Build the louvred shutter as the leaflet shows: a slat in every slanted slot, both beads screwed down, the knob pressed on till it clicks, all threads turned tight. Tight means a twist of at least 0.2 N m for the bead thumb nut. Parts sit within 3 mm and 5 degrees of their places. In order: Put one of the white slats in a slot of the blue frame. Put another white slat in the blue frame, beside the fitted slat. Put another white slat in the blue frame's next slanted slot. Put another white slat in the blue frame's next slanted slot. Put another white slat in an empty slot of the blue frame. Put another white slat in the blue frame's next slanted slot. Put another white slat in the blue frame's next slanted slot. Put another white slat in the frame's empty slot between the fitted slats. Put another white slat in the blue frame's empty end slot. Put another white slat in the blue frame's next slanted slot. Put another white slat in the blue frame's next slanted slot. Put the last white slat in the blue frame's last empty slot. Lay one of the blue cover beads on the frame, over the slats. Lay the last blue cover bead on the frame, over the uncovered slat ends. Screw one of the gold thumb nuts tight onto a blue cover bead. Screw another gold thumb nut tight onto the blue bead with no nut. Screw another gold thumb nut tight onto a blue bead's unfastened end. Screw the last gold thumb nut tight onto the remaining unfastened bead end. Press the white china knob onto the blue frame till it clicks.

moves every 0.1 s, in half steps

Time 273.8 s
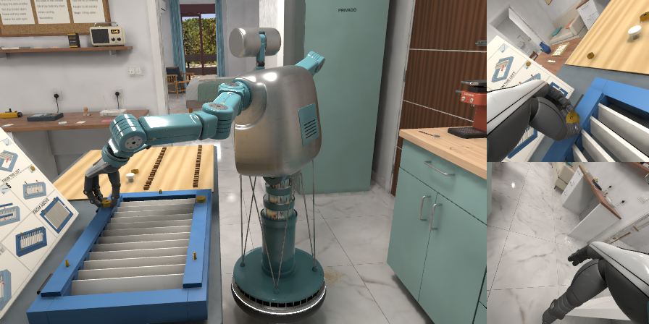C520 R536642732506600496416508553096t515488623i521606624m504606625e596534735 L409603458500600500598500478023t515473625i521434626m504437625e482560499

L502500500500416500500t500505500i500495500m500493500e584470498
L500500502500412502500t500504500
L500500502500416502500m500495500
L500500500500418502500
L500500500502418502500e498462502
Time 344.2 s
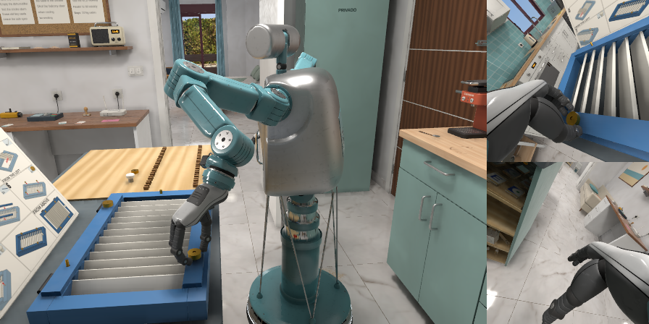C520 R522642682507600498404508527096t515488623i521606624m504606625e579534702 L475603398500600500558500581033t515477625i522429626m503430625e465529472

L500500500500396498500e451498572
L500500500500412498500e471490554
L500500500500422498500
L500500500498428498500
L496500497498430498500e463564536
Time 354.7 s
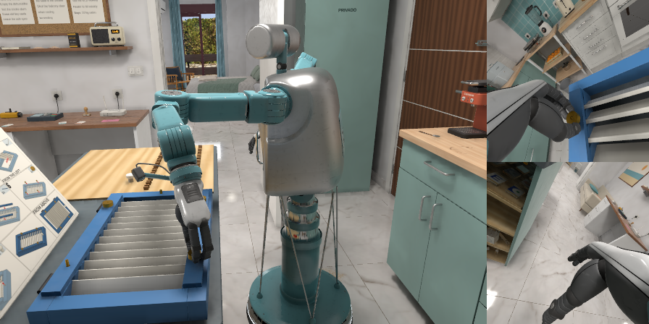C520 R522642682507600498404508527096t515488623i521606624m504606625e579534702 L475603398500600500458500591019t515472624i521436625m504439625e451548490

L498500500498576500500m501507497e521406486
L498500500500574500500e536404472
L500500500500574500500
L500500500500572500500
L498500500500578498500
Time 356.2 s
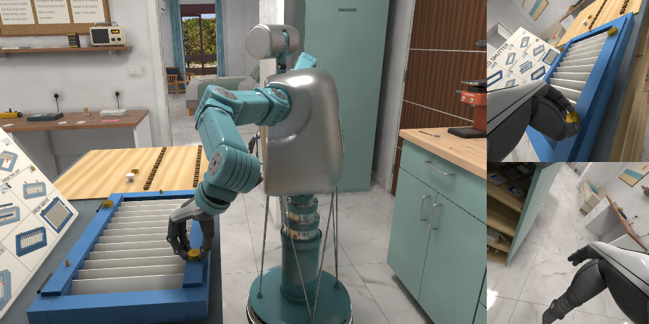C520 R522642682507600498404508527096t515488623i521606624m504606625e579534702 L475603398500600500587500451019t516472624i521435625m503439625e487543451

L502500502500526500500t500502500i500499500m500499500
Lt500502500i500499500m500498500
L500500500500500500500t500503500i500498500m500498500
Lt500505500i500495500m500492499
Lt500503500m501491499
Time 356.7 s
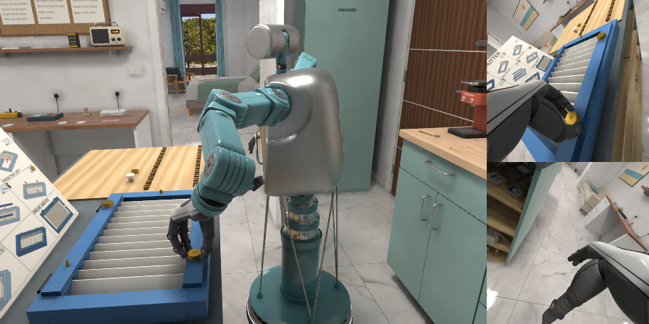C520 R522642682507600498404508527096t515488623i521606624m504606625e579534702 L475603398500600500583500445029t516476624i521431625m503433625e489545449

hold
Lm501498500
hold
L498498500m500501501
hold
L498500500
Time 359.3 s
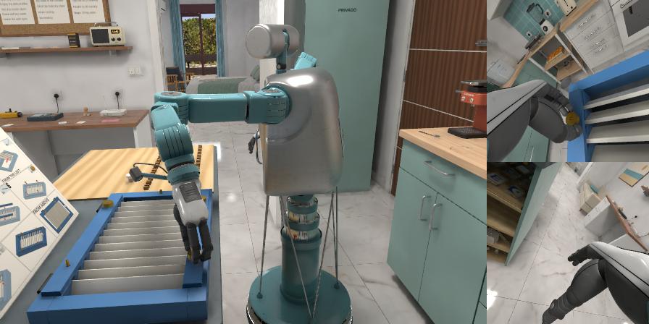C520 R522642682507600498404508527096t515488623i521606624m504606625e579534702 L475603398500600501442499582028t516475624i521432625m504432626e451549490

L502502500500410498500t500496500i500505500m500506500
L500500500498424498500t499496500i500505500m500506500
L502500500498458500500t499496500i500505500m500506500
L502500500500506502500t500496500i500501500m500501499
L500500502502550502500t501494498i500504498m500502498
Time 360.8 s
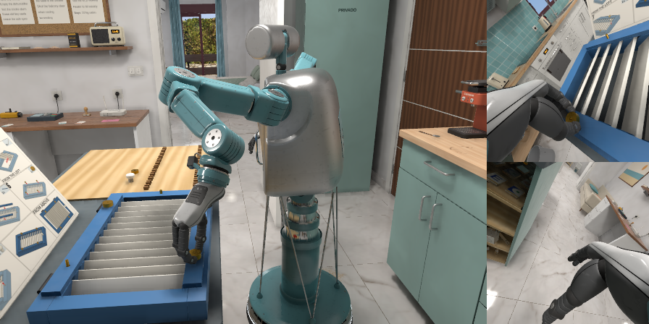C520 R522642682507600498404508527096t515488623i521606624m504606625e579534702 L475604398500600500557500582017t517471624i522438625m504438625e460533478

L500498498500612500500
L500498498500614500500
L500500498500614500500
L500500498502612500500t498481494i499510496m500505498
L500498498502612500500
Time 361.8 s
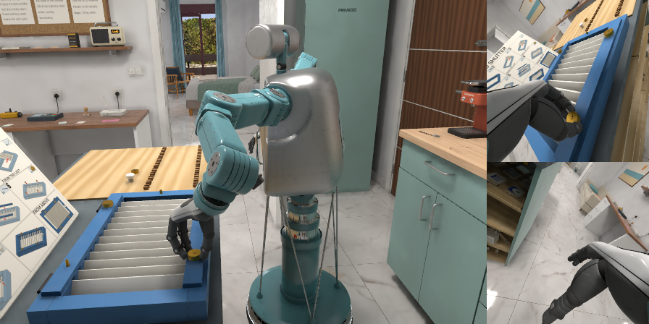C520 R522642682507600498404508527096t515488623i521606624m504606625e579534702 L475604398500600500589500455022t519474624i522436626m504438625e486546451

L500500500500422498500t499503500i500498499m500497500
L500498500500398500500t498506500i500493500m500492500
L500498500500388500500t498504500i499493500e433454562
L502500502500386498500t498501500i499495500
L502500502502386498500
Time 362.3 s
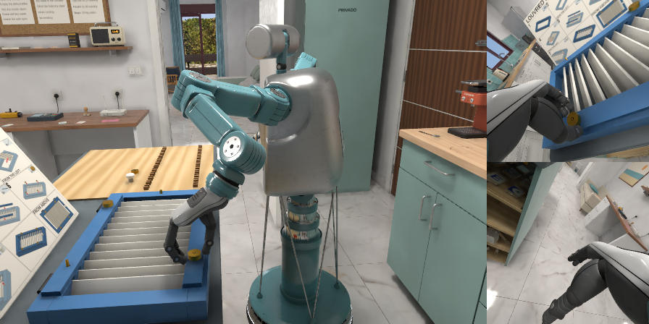C520 R522642682507600498404508527096t515488623i521606624m504606625e579534702 L475603398500600500588500547033t516478624i521429625m504430625e471535464

L502500500500388498500t499499500
L502502500500388498500e442490580
L502502502500392498500
L500500502498404498500e463496564
L498500500498414498500
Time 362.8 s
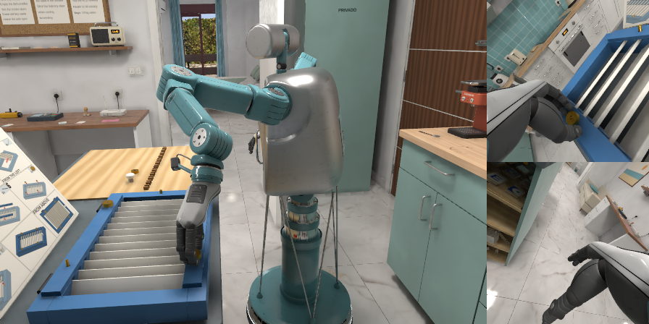C520 R522642682507600498404508527096t515488623i521606624m504606625e579534702 L475603398500600501512500599033t515477624i521429625m504430625e457533483

L498500498500420498500
L498500498500424500500
L498498498498426500500t500499500m500501500e471592525
L498498498500420500500t500495500i500505500m500505500e479622512
L500502500500410500500
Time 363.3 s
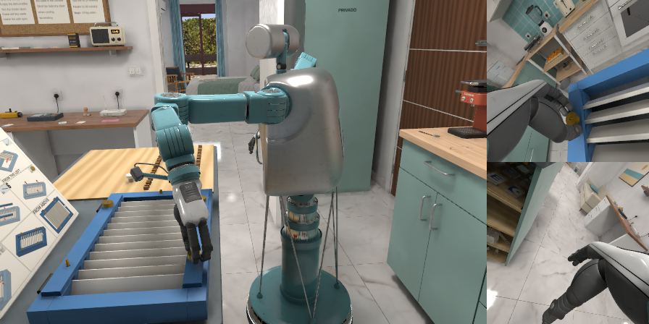C520 R522642682507600498404508527096t515488623i521606624m504606625e579534702 L475603398500600500444499583028t515475624i521431625m504432626e450550490

L502502500500408500500t500495500i500505500m500505500
L502500498500422500500t500496500i500505500m500506500
L502498498500454500500t500496500i500505500m500505500
L500500500500502500500t500501500i500505500m500506500
L500500500500544500500t501496499i500502499m500501499
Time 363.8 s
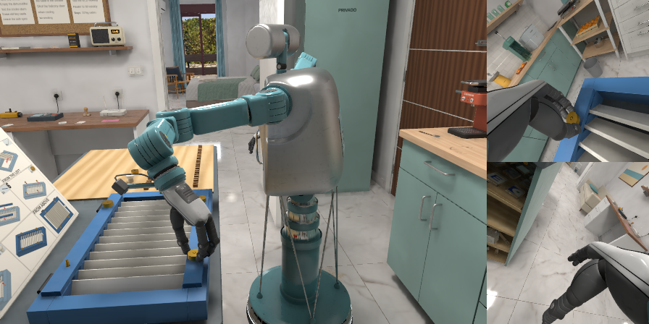C520 R522642682507600498404508527096t515488623i521606624m504606625e579534702 L475603398500600500418500557021t515474625i521436626m504439626e453559484

L498500500500574502500t502488497i500505498m500503498e480458539
L498500500500588502500t502480494i499510496m500504497e485424534
L498500502500586500500t501479493i499512496m500505497e501398515
L500500500498578498500i499513496m501506498
L500500500498574500500t501481494
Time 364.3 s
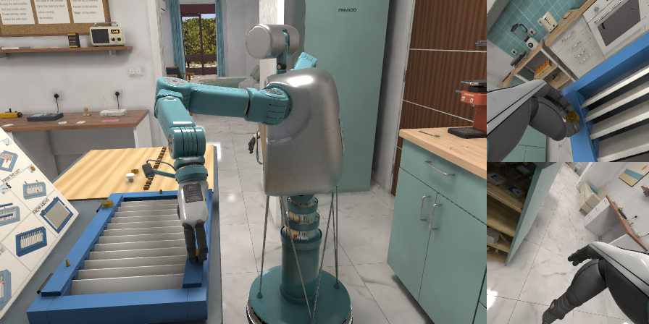C520 R522642682507600498404508527096t515488623i521606624m504606625e579534702 L475604398500600500477500597018t515470624i521436625m504439625e452540489

L500498500500574500500e539418465
L500500500500574498500
L500500500500574500500t502483495i500512497
L500500500500586500500t502482494i500512496
L500500498500600500500t501484495i500511496m500505498e548496432
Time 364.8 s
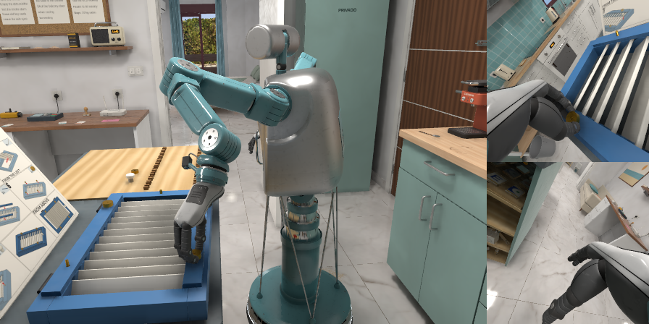C520 R522642682507600498404508527096t515488623i521606624m504606625e579534702 L475603398500600500547500588018t515471624i522437625m504439625e461528479

L498500498500610500500t501482495i499512496m500506498
L500498500500612500500t501480494
L500498500500612500500m500505498
L500500500500612500500
L500500498500612500500e565540435
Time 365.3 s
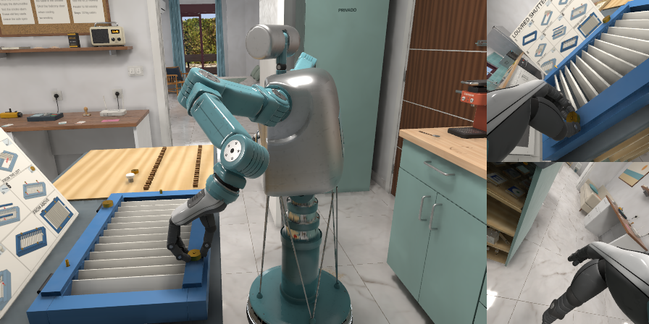C520 R522642682507600498404508527096t515488623i521606624m504606625e579534702 L475603398500600500600500506017t515471624i521437625m504440625e476534460

L500500498500610500500t501483495i499510497m500504498
L500500500500592500500t500493498i500504499m500502499
L500500500500570500500t499501500i500500499m500499500
L500500500500542498500t499501500i500499500
Lt499502500i500499500m500498500
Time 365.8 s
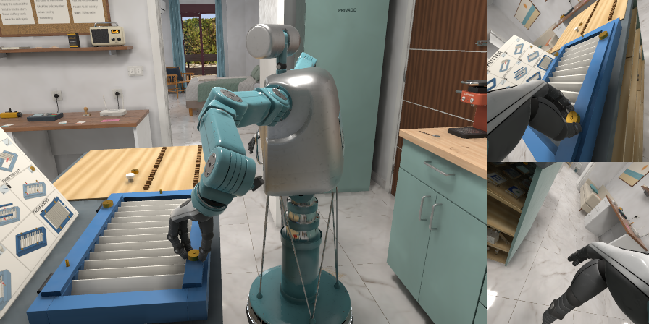C520 R522642682507600498404508527096t515488623i521606624m504606625e579534702 L475603398500600500584500445021t516473625i521435625m504439625e489544449

Lt499502500i500498500m500497500
L500500500500500500500t500504500i500496500m500494500
Lt500505500i500494500m500492500
Lt500503500i500496500
hold
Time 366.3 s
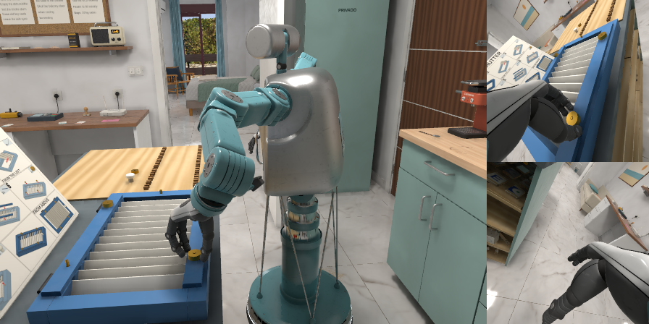C520 R522642682507600498404508527096t515488623i521606624m504606625e579534702 L475603398500600500583500445033t515477625i521429625m504430625e489544449

hold
hold
L502500498
hold
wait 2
L500500502500484500500
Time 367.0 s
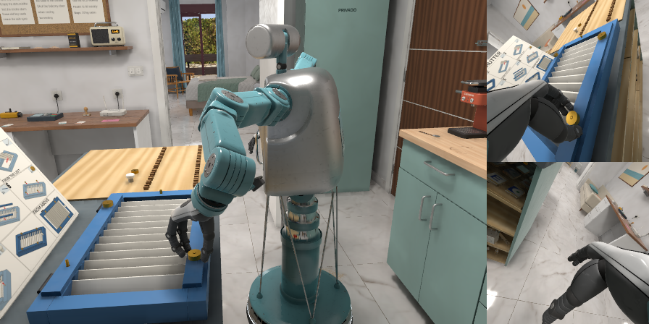C520 R522642682507600498404508527096t515488623i521606624m504606625e579534702 L475604398500600500584500446033t515478625i521429625m504429625e490544449

L500500502500464500500
L498498500500432500500
L498498500500404500500e444446546
L500500500500390500500
L500500502500388500500
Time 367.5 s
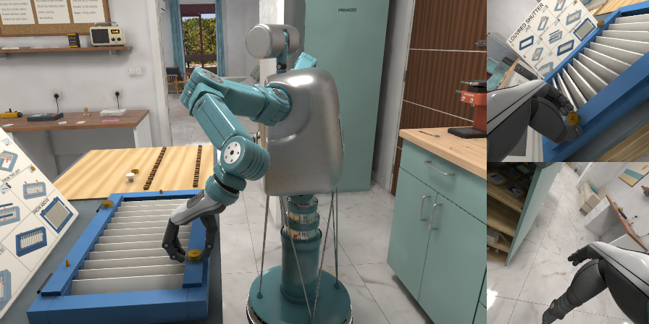C520 R522642682507600498404508527096t515488623i521606624m504606625e579534702 L475603398499600500598501520033t515478625i521429625m504429625e478534458

L502500502500388498500
L502500500500388498500e439472576
L502500500500388498500
L500500502500390498500e447492575
L500500500498404498500
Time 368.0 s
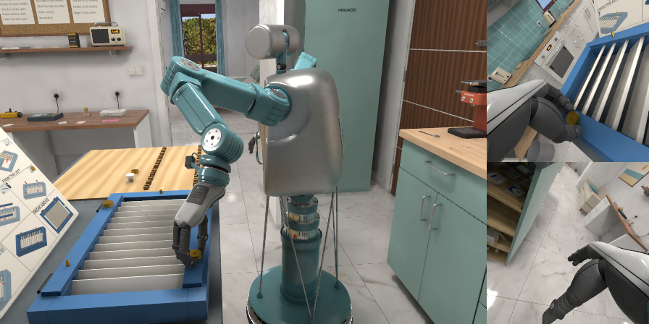C520 R522642682507600498404508527096t515488623i521606624m504606625e579534702 L475603398500600501535499594033t515478625i521429625m504429625e462528478

L500500500498418498500e474492548
L500500500500426498500
L496498499500430500500
L496500497500432500500
L498500498500434500500e460604527
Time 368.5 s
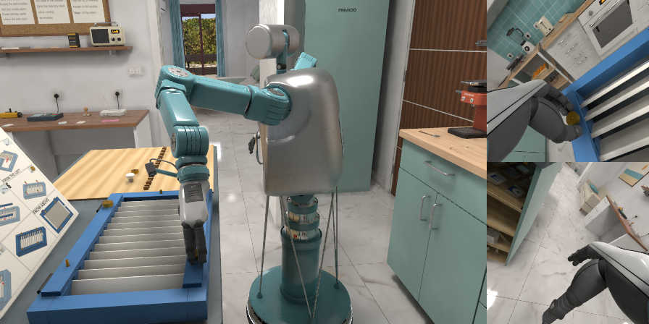C520 R522642682507600498404508527096t515488623i521606624m504606625e579534702 L475603398500600501470499595033t515478625i521429625m504429625e454534488

L500500498500426500500t500494500i500505500m501505500e468638516
L500500500500412500500e491642494
L502502500498408500500t500494500i500505500m500505500
L502500498498420500500t500495500i500505500m500505500
L502500500500448500500t500495500i499500500m500505500
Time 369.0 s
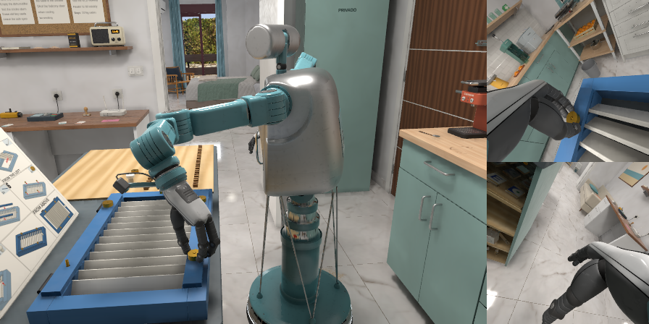C520 R522642682507600498404508527096t515488623i521606624m504606625e579534702 L475603398500600500415500552021t515472625i521435626m504436625e453561485

L500500500500498500500t500500499i500499500m500505500
L500500500500544502500t500500499i500499500m500505500
L500500500500576502500t501493498i500504499m500501499e480462539
L498500498500592500500t501485497i500509498m500502499e488406528
L498500500500588500500t502478494i499513496m500504497
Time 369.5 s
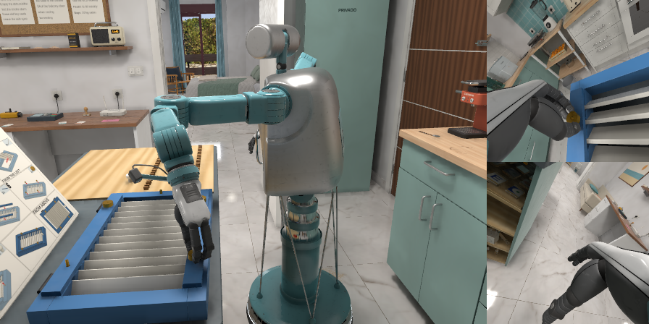C520 R522642682507600498404508527096t515488623i521606624m504606625e579534702 L475603398499600501452499588018t515470624i521435625m504439625e451552490

L500500500498580500500t502478493i499513496m500505497
L500500498498576498500m501506497e522422480
L500500498500576498500
L500500498500578500500
L500500498500584500500
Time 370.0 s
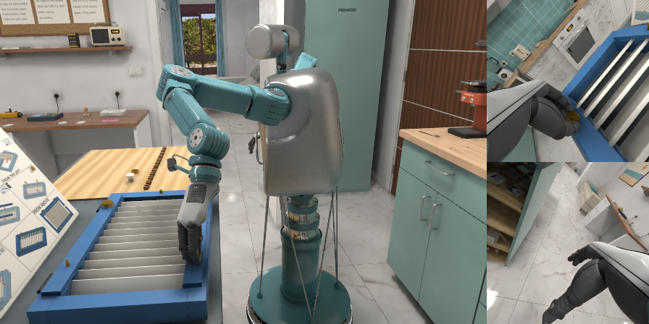C520 R522642682507600498404508527096t515488623i521606624m504606625e579534702 L475604398500600500520500598017t515469624i521435625m504439625e456533484

L498500498500596500500
L498500498500608500500
L498500500500612500500e558508420
L498500500500612500500
L498498500502614500500
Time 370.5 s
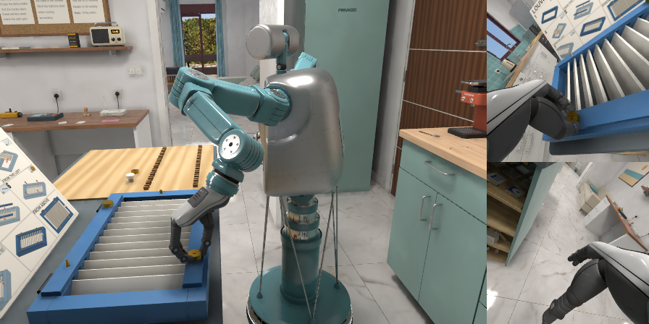C520 R522642682507600498404508527096t515488623i521606624m504606625e579534702 L475604398501600499592500539017t515470624i521435625m504439625e469534466

L498500500502614500500
L498500500502612500500
L500498502502606500500t500486496i500509498m500503499
L500500502502586500500t499497500i500502500m500501500
L500500502502556500500t499501500i500499500m500499500
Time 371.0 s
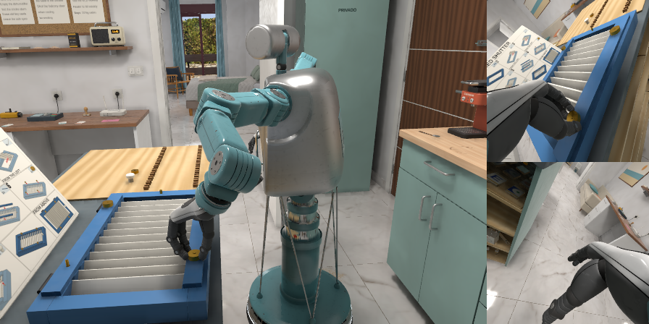C520 R522642682507600498404508527096t515488623i521606624m504606625e579534702 L475604397500600500588500453019t517471625i521434626m504439625e485544451

L502500502500514500500t498501500i500499500m500498500
L502500502500472500500t498501500i500498500m500497500e481476515
L500498502500436500500t499502500i500498500m500497500
L500498502500414500500t499506499i500495499m500492500
L500500500500404498500i500497499
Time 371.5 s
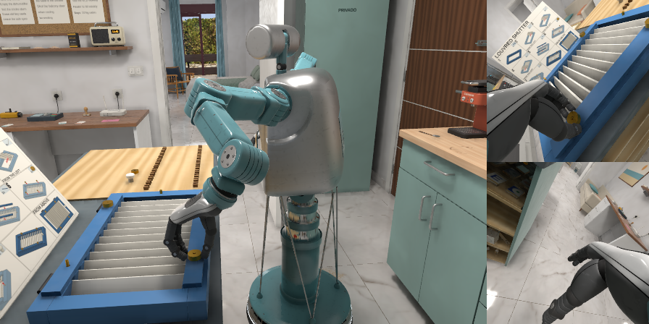C520 R522642682507600498404508527096t515488623i521606624m504606625e579534702 L475603398500600500600500496029t515475625i521430625m504433625e480539456

L500500500500402498500i500498500
L502500500500402500500t500501500
L502500500500404500500t500495500i500502500m500504500
L500500502500404498500i500505500e449480565
L500500502500408498500t500495500i500505500
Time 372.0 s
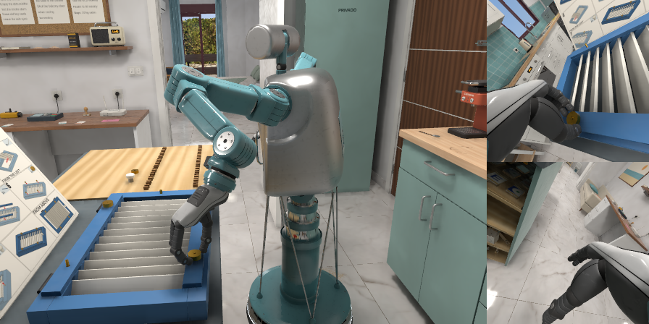C520 R522642682508600498404508527096t515488623i521606624m504606625e579534702 L475603398500600500565500576026t515474624i521432625m504433625e465532471

L500500500500424500500t500496500i500505500m500504500
L500500500500452500500t500496500i500505500m500504500
L500500500500498498500t500501500i500505500m500504500
L500500500500542498500i500500499m500504500
L500500498500572500500t501495499i500504499m500501500
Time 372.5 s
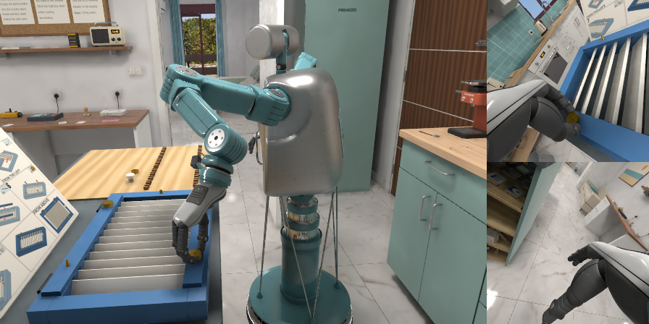C520 R522642682507600498404508527096t515488623i521606624m504606625e579534702 L475603398500600500559499581022t515474624i521436625m504437625e461532476

L500500500500588500500t501486497i499508498m500502499e549502436
L500500500500594500500t501479494i499513496m500503498
L500500500500594502500m500504498
L500500500500592502500t499481494i500514495m501505498
L500500500500592500500i500515495
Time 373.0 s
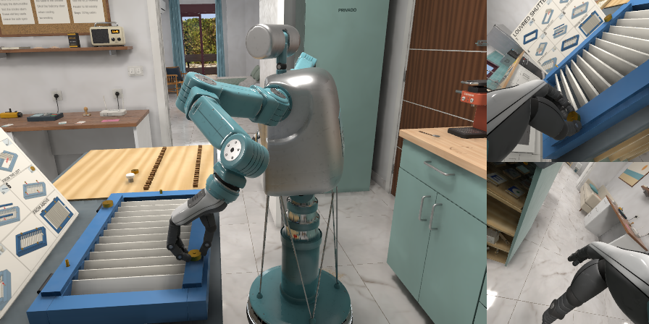C520 R522642682507600498404508527096t515488623i521606624m504606625e579534702 L475603398500600500600500510017t519470624i521436625m504439624e474536461

L500500500502594500500t497481494
L500500500502588500500t496488496i499510497m500502499
L500500502500576500500t498498499i499502499m500500499
L501500504500552500500t497502500i499500500m500498500
L500500502500512502500t496503500i500499500m501497500
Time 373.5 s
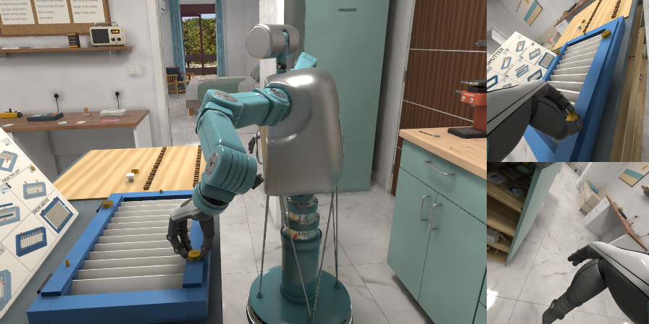C520 R522642682507600498404508527096t515488623i521606624m504606625e579534702 L475603398500600500586500448019t522471624i521435625m504438624e487545450

L498500498500478502500t497503500i500498500m500498500
L499500496500464500500t498503500i500497500m500498500
L499500496500456500500t498505500i500495500m500494501e476476518
L498500498500440500500t497505500m500494501
L498500500500426500500t497503500m500494501
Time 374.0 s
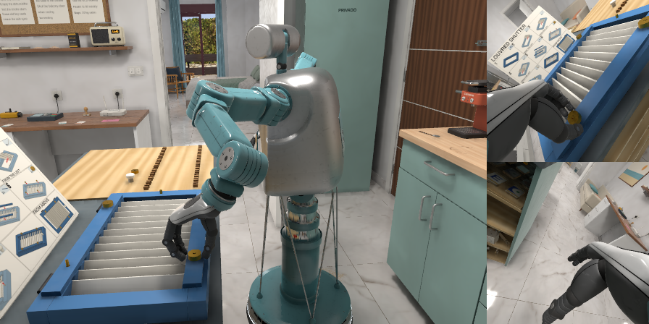C520 R522642682507600498404508527096t515488623i521606624m504606625e579534702 L475603397500600500599500489031t518477624i521430626m504432625e481540454

L500500502500420498500
L500500500500422500500t498496501i500505500m500504501
L500500500500432500500i500506500
L500500500500448500500t499495500i500506500e471480535
L500500500500472498500t499494500i500506500m500506500
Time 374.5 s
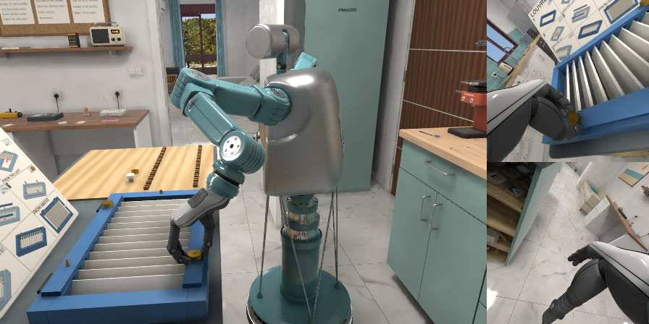C520 R522642682507600498404508527096t515488623i521606624m504606625e579534702 L475604397500600500588500547024t515474625i521435626m504435626e470534465

Lt500499500i500506500m500506500
Li500501500m500506500
L500500500m500506499
Lm500507499
L500500500500504500500t501490498i500508498m501503499
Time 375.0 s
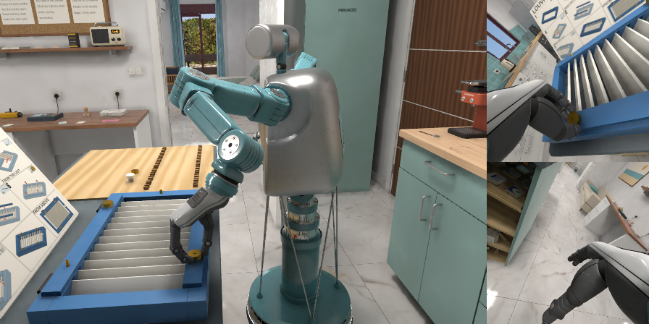C520 R522642682507600498404508527096t515488623i521606624m504606625e579534702 L475603397500600500588500547021t514475625i521436626m503442626e470534466

L500500500500510500500t502478494i499515495m501506497
L500500502500520500500t503471490i499520493m501508495
L500500502500530500500
L500498502500536500500t503472490i499520493m500509496
L498498502500538500500t503470488i499522491m501510495
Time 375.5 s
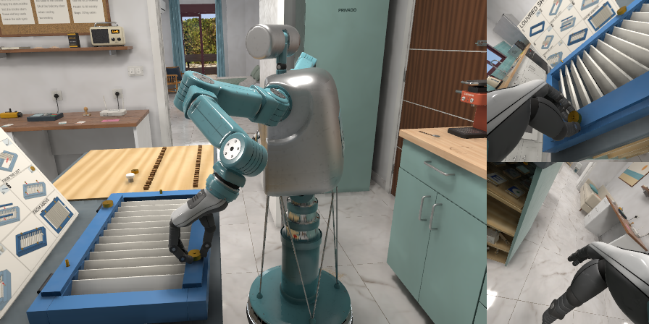C520 R522642682507600498404508527096t515488623i521606624m504606625e579534702 L475604397501600500597499526015t516471624i521438626m504443625e473535462

L497498504500538502500t503467486i499525489m501510495
L497498504500536502500t503465484i498527488m501510495
L497498504500534500500
L497498504500534500500t501465484
L497498504502534500500t499465485
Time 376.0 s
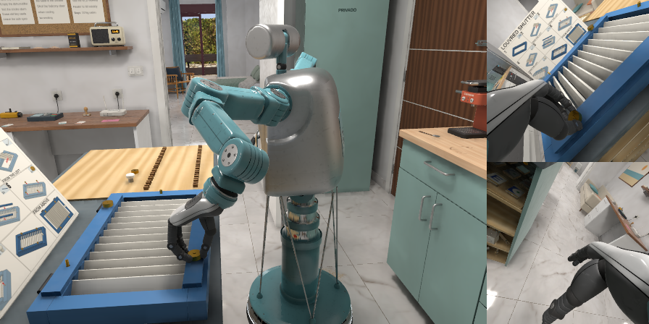C520 R522642682507600498404508527096t515488623i521606624m504606625e579534702 L475604397500600500600500495014t520471624i523437626m504446624e478539457

L499498506502532500500
L499498506500524500500t497465484m501507496
L499498506500518500500
L499498506500514500500
L500498502500498500500t495465484
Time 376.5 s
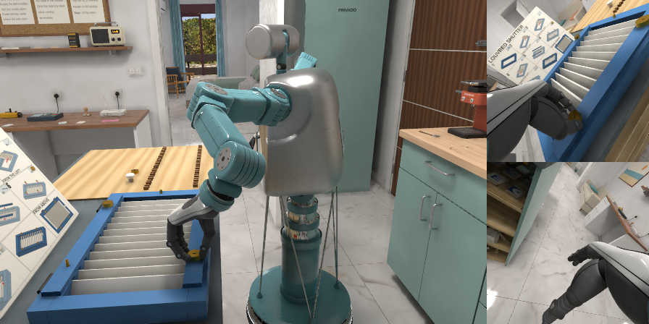C520 R522642682507600498404508527096t515488623i521606624m504606625e579534702 L475604397500600500598500479014t521471624i523437626m504446624e481541454

hold
hold
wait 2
L501498504t498472490i497522491m500505497
L501498506500500500500t497489497i498509497m500502499
L501498506500498500500t500501500i500499500m500499500
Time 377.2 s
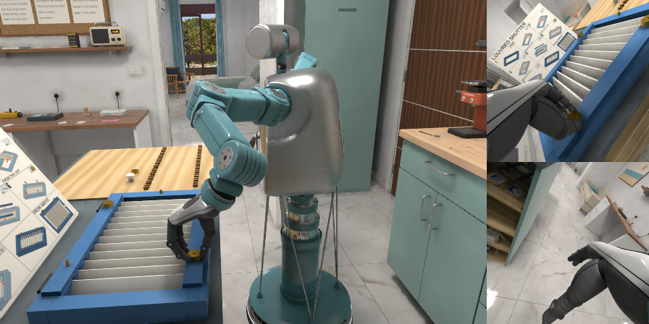C520 R522642682507600498404508527096t515488623i521606624m504606625e579534702 L475604397500600499599500483015t520471625i522436626m504445625e480541455

L502498509500498500500t500501500
L502498509t500502500i501499500m500498500
L503498507500498500500t500502500i501498500m500499500
Lt500504499i500496499m501495499
Lt498507500i499493499m501488499
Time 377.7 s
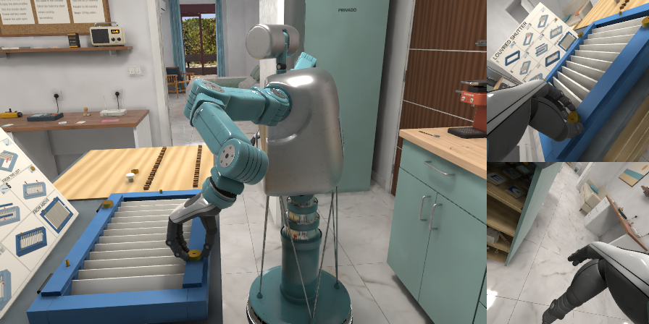C520 R522642682507600498404508527096t515488623i521606624m504606625e579534702 L475603398500600499599500485025t519475624i523433626m504438625e479540456

Lt497504500i498495499m501486499
Lt497501500m500487499
Lt497499500i499500500m499496501
L500492500m499502501
L500476500t499499500
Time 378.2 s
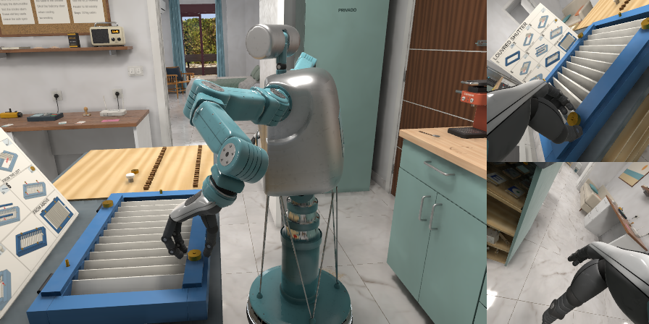C520 R522642682507600498404508527096t515488623i521606624m504606625e579534702 L475602398500600499599500485034t516478624i522429625m504428625e479540456

L500458500
L498442500
L498444500
L500456500
L500474500
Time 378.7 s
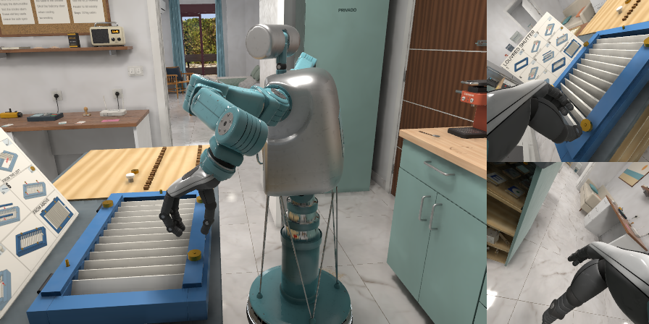C520 R522642682507600498404508527096t515488623i521606624m504606625e579534702 L475589398500600499599500485033t516477624i522429625m504429625e479536457

L500490500
hold
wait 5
L502500498
L501498494500496500500
L500492490500488500500
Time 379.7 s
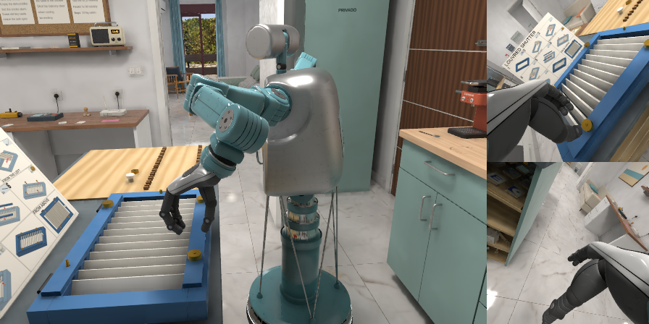C520 R522642682507600498404508527096t515488623i521606624m504606625e579534702 L475589398500600499599500486033t516477624i522429625m504429625e479536457

L501484482498480500500e496508501
L501476474496474499500e494516499
L498470467496468501500e494522497
L495462462493464505500e492526500
L491452462491462506500e492526498
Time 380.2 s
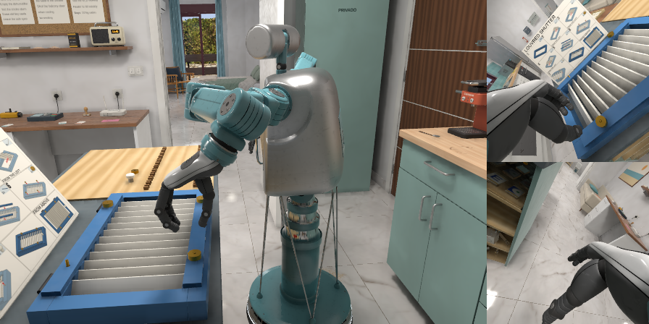C520 R522642682507600498404508527096t515488623i521606624m504606625e579534702 L475582390500600496599501511033t516477624i522429625m504429625e478540457

L483440462490462510500e492530500
Re502500500 L474430464487462514500e494534499
Re500502500 L465424471489466516500e496536497
L451420480488472520500e498536498
L436418494490478522500e501538496
